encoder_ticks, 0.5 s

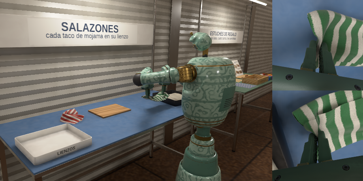R joints 52 12 -38 93 156 160 -23, 483 -95 138, 0 11 -99, -2 99 11, 5. L joints 80 31 -81 95 114 -106 97, 481 110 139, 0 -10 -100, 2 -99 10, 8. Torso joints 403. Base. Camera -795 1469 643, 70 -67 -24, -69 -73 2
2642,2184,1611,3102,3821,3871,1785,5,2962,2396,1124,3125,3347,845,3157,8,403,0,0,2048

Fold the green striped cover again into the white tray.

2643,2182,1609,3099,3820,3871,1786,0,2962,2398,1124,3125,3347,845,3155,6,403,-1,39,2047
